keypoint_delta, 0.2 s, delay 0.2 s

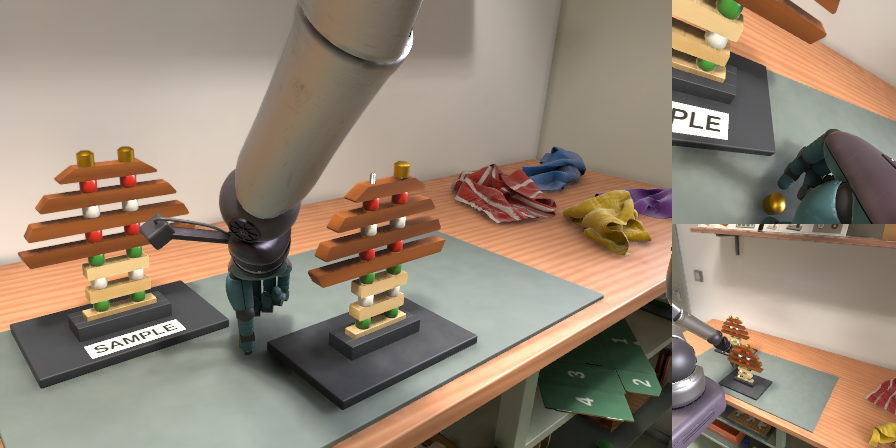R -97 369 619, 1 100 -1, -16 1 99, 17, tips 15 25 125, 15 68 125, 6 44 74, -10 40 66, -21 39 59. Base. Camera 394, 1 33 94, 100 -4 0

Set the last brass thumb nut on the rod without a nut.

R500502500498499505500499496t500506500i500496500m500500500r500500500l500500500 B500500500
